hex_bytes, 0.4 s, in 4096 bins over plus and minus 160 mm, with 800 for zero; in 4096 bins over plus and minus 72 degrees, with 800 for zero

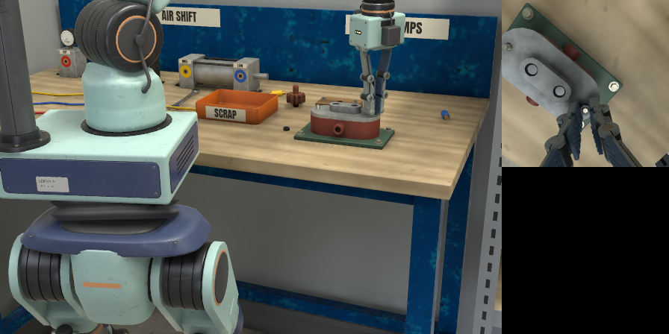R 242 408 1393, 0 100 1, 85 0 52, 12. Camera 487, -1 36 93, 100 2 0

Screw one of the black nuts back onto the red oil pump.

7FC8058068047F2D75FFF
